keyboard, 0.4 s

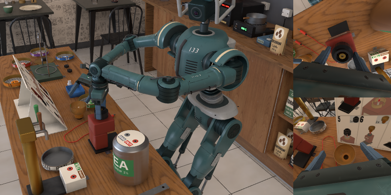R -328 814 1461, -49 57 -66, -80 1 60, 110. L -186 758 1232, 0 100 0, -13 0 -99, 70. Base. Camera 934, 1 49 87, 100 -1 0

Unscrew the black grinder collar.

L> q1 x22
